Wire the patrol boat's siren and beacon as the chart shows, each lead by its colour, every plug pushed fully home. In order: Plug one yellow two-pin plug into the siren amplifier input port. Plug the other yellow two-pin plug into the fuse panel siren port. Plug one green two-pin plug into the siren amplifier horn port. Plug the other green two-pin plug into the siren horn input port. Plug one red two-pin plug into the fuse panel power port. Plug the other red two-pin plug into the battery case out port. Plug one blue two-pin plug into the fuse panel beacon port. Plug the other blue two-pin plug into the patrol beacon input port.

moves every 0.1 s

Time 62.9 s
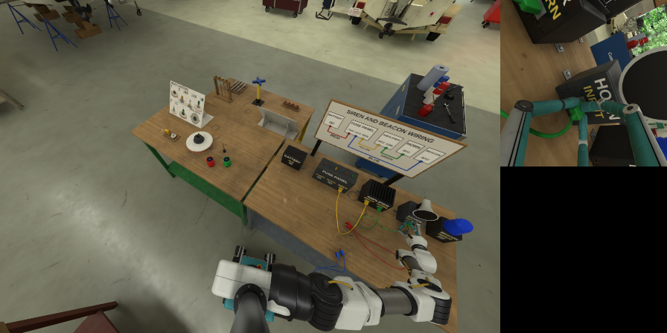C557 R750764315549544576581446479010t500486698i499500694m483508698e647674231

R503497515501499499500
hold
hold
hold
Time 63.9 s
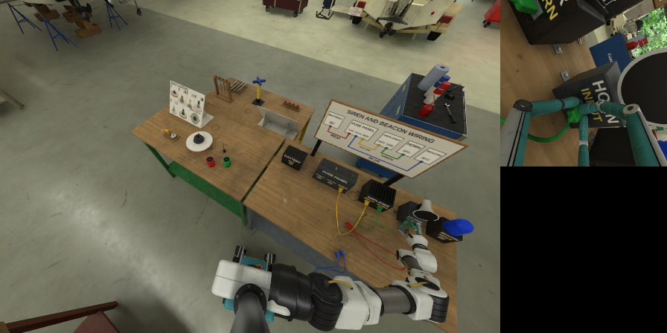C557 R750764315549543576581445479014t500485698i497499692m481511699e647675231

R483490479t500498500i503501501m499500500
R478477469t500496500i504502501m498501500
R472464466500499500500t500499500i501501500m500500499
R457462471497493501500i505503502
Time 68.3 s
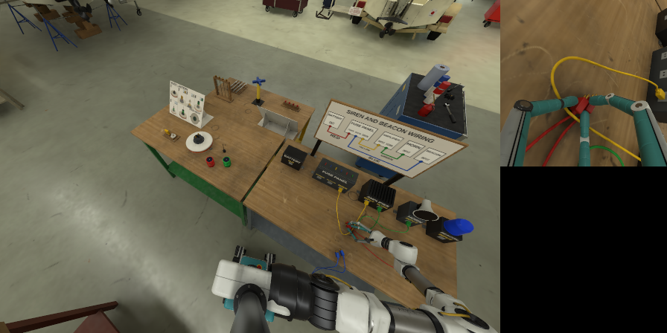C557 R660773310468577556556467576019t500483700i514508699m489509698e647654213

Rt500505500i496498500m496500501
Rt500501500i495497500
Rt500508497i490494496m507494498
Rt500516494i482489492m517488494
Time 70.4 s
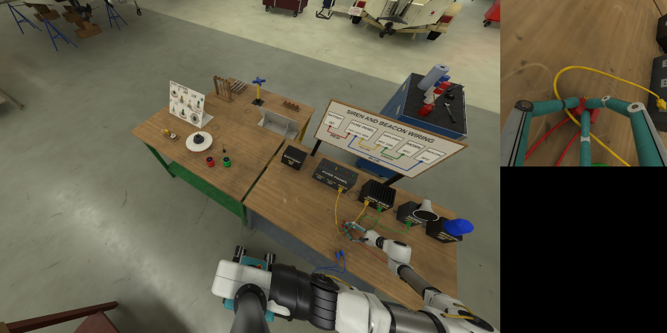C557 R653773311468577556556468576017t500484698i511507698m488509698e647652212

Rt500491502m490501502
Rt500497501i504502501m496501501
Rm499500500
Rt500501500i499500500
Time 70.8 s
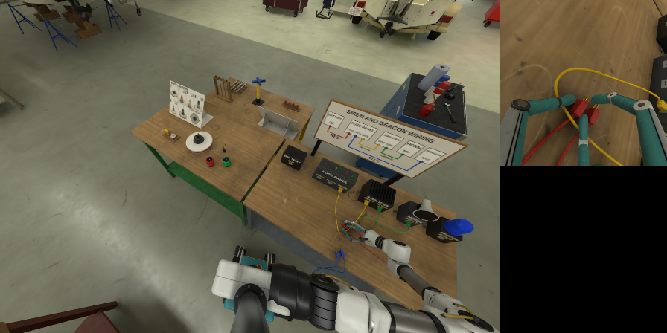C557 R653773311468577556556468576029t500478700i518511700m482510700e647652212

R499499498502500502500
R500499497505500503500
R501500496509500505500
R502501496512500507500
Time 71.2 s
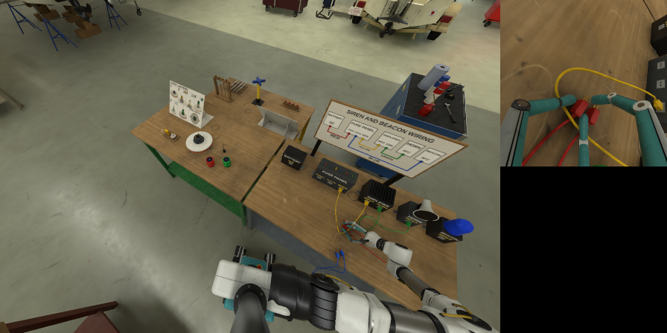C557 R653773310465572560557466575029t500479700i517511700m482511700e647653212

R502501495515501508500
R503501495516501509500
R503501496516501508500
R503501496514501507500
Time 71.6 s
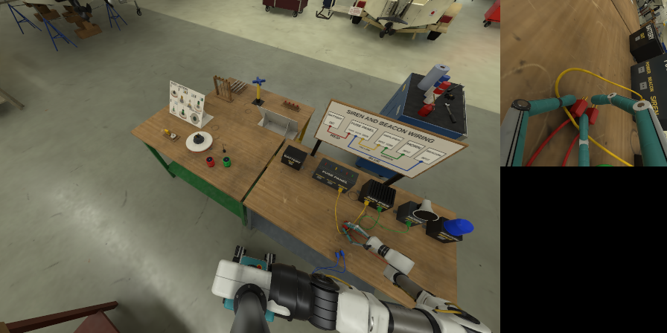C557 R654772310459557571561459568028t500479700i517511700m483510700e647658213

R501501497512501506500
R500500497509501505500
hold
hold
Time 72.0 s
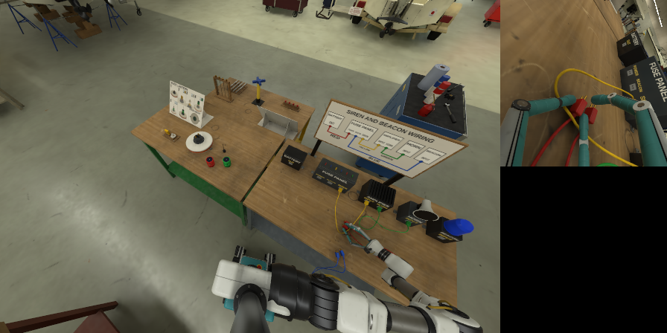C557 R654772310457548576564456564028t500479700i517511700m483510700e647663214

R499499499501500500500
hold
Rm499499500
hold
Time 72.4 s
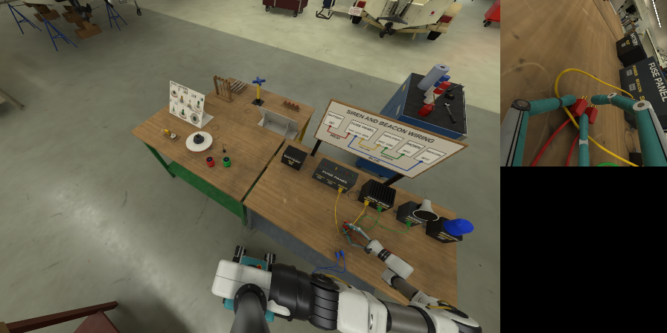C557 R654772309457548577564456563028t500479700i517511700m483510700e647663214

R499499500500498500500t500505499i496497499m504497499
R499500500501496500500t500512496i487492495m513493495
R500502499501495501500t500518494i479487492m521488492
R499504499t500497501i503502501m497501501
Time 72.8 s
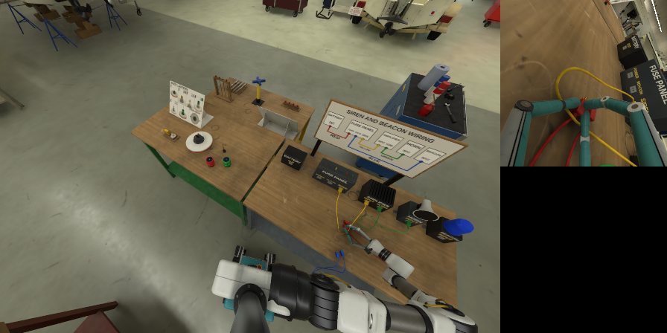C557 R654773309454547575561456565007t500487697i504503695m491508697e646665215

Rt500494502i511506504m492501503
R498501499500499500500t500493503i513508505m491501503
Rt500497501i505503501m493501502
Rt500501500i500500501
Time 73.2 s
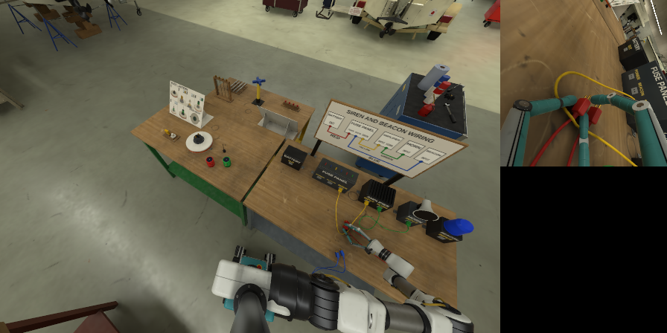C557 R654774309453547575561456566025t500481700i517510700m484509700e646667216

Rt500501499i498499499
Ri499499500m496500501
hold
hold
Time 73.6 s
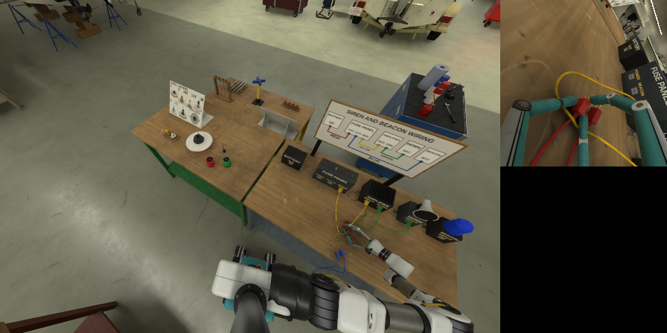C557 R654774309452547575561456566025t500482699i516509700m483509700e646667216

Ri499499499m498499500
Rt500505501i495497500m505497500
R499499499t500509501
Rt500505500i496498500m505497500
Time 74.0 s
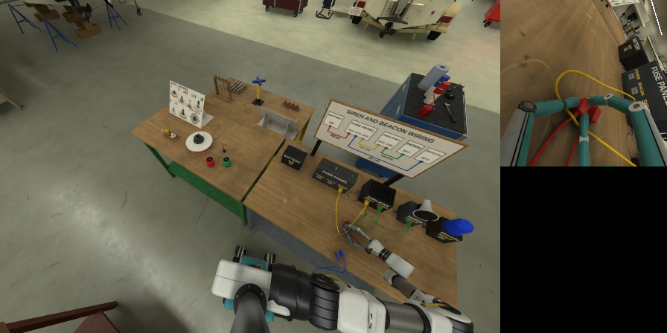C557 R655774309453547575561456566016t500487701i513507700m487509700e646667216

Ri495497499m505496499
Rt500509497i490494497m510493496
Rt500516494i482490492m518488492
Rt500521492i477487489m524484488
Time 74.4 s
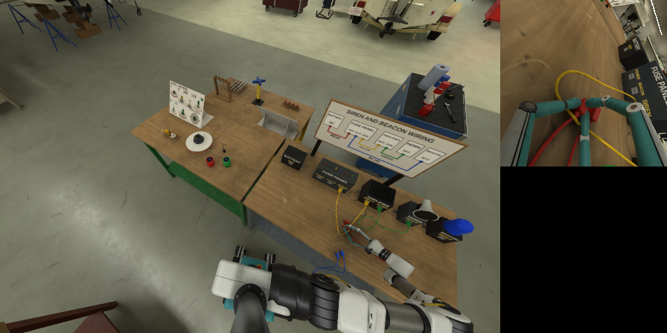C557 R655774309452547575561456566009t500489699i508504698m490509700e646667216

Rt500521492i478487489m524484488
Rm524483488
Rt500520492m523482488
Ri480488490m524482488
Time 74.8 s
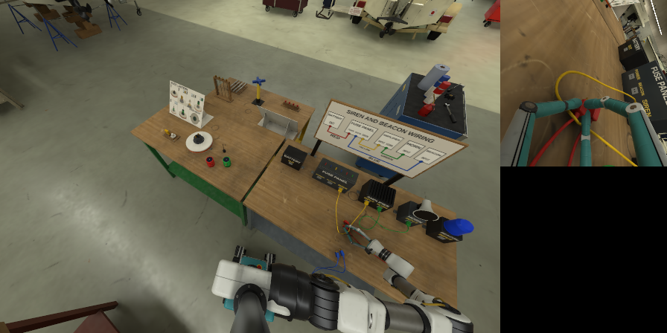C557 R654774309452547575561456566007t500490699i506504697m491509699e646667216

R498498499500500499500t500521492i479487490
hold
hold
hold
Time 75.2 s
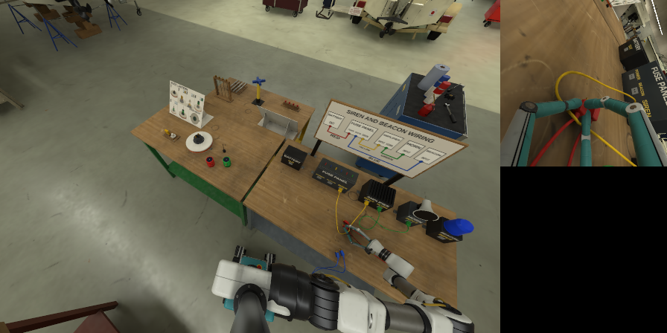C557 R654774309453547575560456566007t500490699i506504698m492510699e646667216

R496489501
R493480504
R487471508
R481469512500499500500
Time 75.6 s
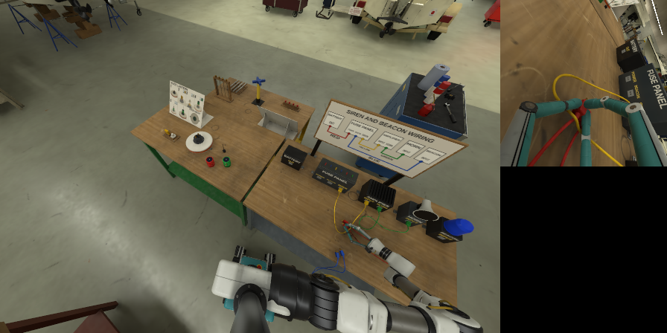C557 R652768311453547575560456566007t500490699i506504698m492510699e646662214

R472473519500497500500
R464480526500495500500
R459486530500494500500
R456489532500494500500
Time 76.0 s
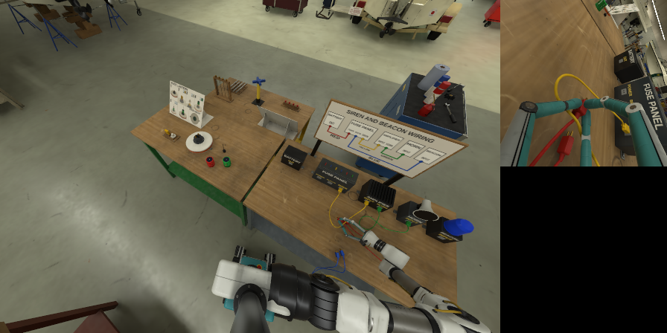C557 R641762319449547572557456569007t500490699i506504698m492510699e647658214

R455490532500494500500
R454490532500494500500
R456491531500494500500
R459491529501494500500
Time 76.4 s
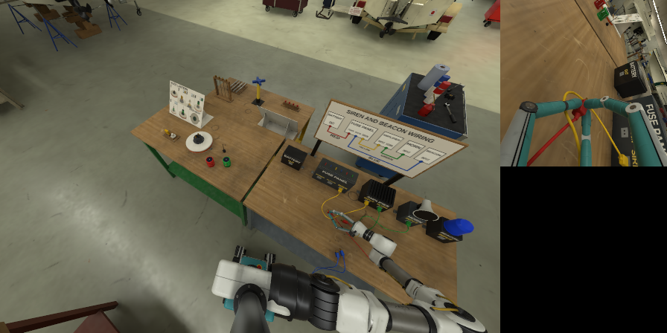C557 R627760329445547568552456573007t500490699i506504698m492510699e647661215

R466493524501495500500
R474494518
R484495511500498500500
R491497504
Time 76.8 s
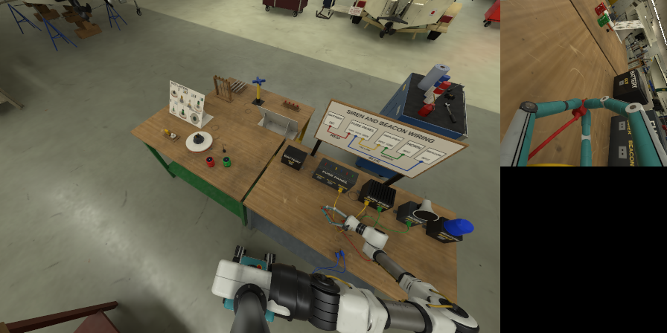C558 R619758335442547567550456575007t500490699i506504698m492510699e647665218

hold
hold
hold
hold
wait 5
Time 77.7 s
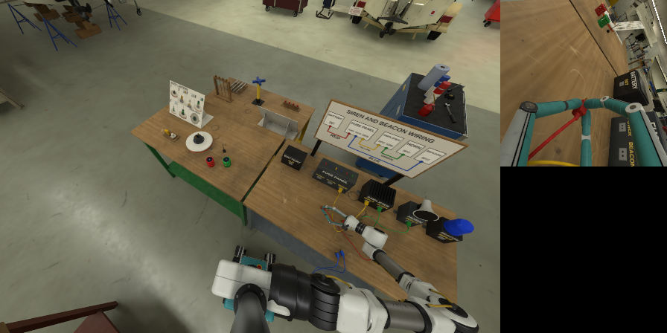C558 R619758335442547566549456575007t500490699i506504698m492510699e647665218

R499493502499502503500
R498489505498505507500
R498486508497509513500
R497487509496513518500
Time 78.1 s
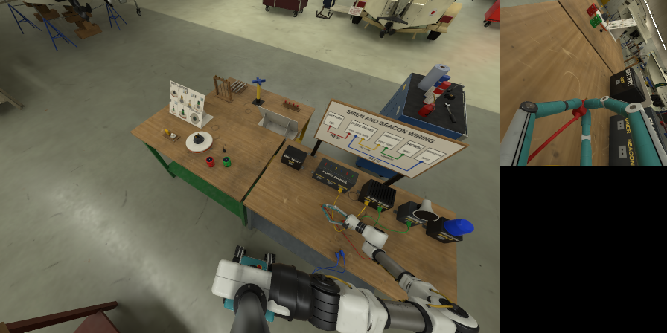C558 R619755337442544569557462573007t500490699i506504698m492510699e647665218

R498490511495517522500
R497492512494520525500
R496494513493521527500
R496495514493522528500
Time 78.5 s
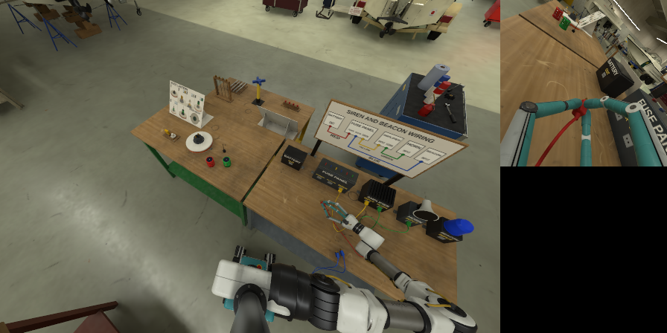C558 R619752341447533578579486560007t500490699i506504698m492510699e647666218

R496496515493522529500
R495497516494523529500
R495499516494523528500
R495500516494523528500
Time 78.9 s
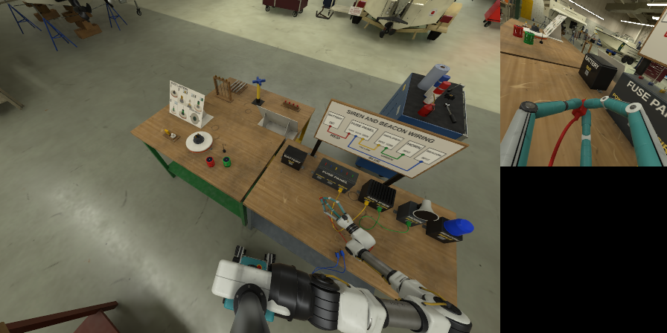C558 R619751347458523588591517539007t500490699i506504698m492510699e647668218

R495501518494522528500
R495501519494522529500
R496503521494522529500
R495503522494522529500
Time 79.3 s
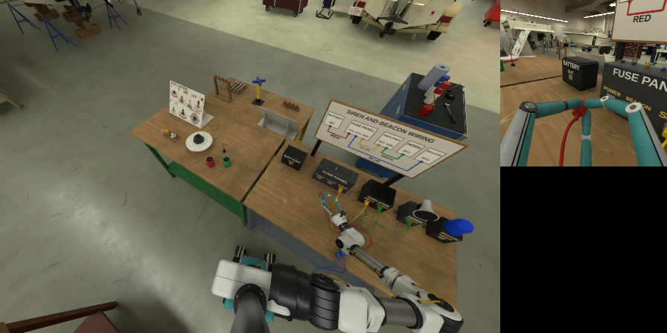C558 R619752354474518595586548515007t500490699i506503698m492510699e646673220

R496505523494522528500e498516514
R496505526494522528500
R497507528494522529500
R497509531494522529500
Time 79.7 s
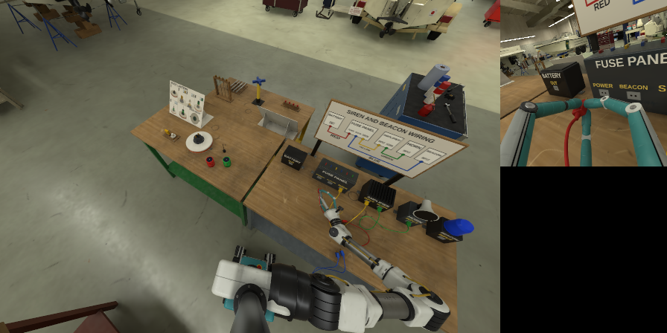C558 R620754363491518598568573493007t500490699i506503698m492510699e645679225

R499512535494522529500
R501515539495521528500
R504518542496518525500
R508521542497515521500
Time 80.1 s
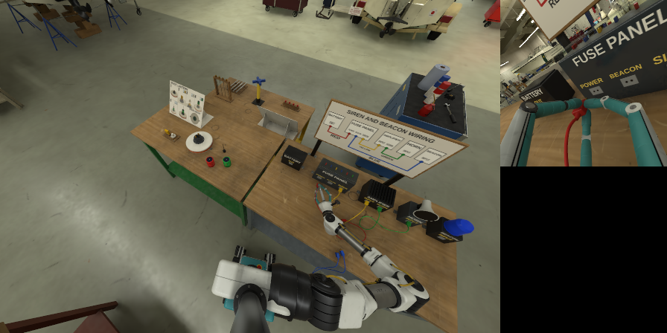C558 R622759376507522597539589477007t500490699i506503698m492510699e643688234

R509520536498510514500
R508516528498506508500
R505509517
hold
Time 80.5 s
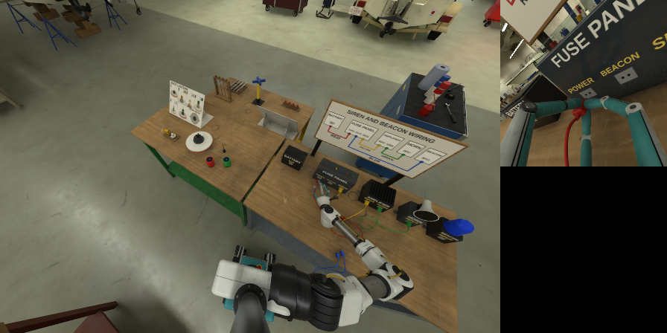C558 R625765384511525596529592473007t500490699i506503698m492510699e639695242

hold
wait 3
R500499499
R500498499
hold
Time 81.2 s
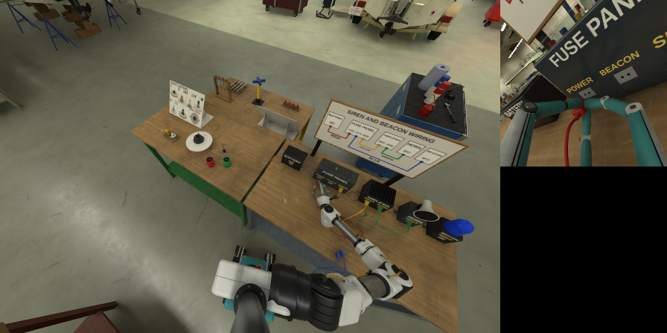C558 R625765385511525596529592472007t500490699i506503698m492510699e639695242

hold
hold
R500498501500501501500
R501499502501502501500
R502499503501504501500
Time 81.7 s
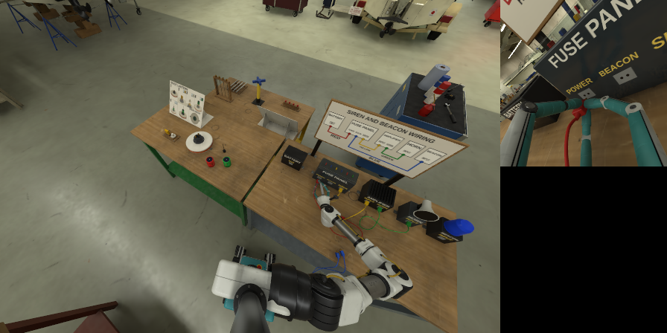C558 R626765385512525596528592472007t500490699i506503698m493510699e639695242

R502499503501504501500
R502498504
R502498505
R501500506
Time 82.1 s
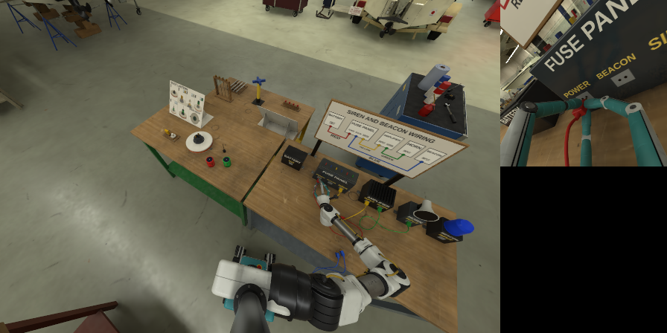C558 R627765386515525596526592472007t500490699i506503698m493510699e638697244

R500501507
R500502506
R501502505
R502502504
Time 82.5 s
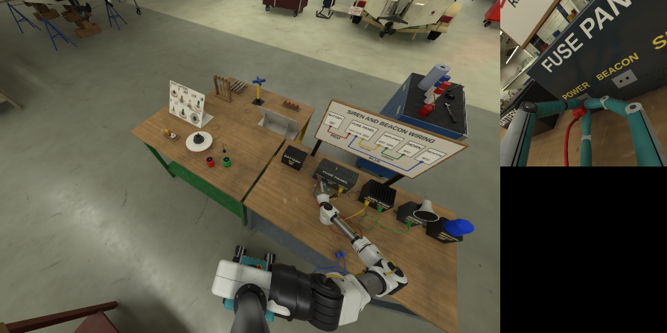C558 R628766388515525596526592472007t500490699i506503698m493510699e637698245

R503503505
R504502506
R504502506
R503501505
